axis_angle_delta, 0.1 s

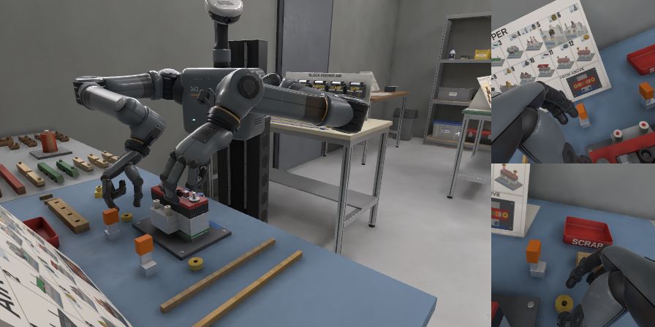R 574 34 41, 17 37 -91, 83 -55 -7, 19, tips 17 22 123, 26 71 124, 6 44 69, -13 41 61. L 614 259 142, -4 -23 -97, -99 11 1, 57, tips 17 -12 124, 27 -85 125, 6 -86 124, -13 -40 66. Base. Camera 1068 626 375, -85 -44 -30, -46 89 0

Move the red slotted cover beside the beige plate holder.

right position: -1.3 0.5 2.3; rotation: 0.46 0.21 -0.86 1.5; gripper: 2.0; thumb: 0.0 -0.1 0.0; index: 0.0 0.0 0.0; middle: 0.0 0.0 0.4; ring: 0.0 -0.1 0.5
left position: -1.0 -1.3 0.0; rotation: 0.65 -0.23 -0.73 2.6; gripper: 5.8; thumb: 0.0 0.3 0.0; index: 0.0 0.1 0.0; middle: 0.0 0.2 0.0; ring: 0.0 0.0 0.1
base: 0.0 0.0 0.0
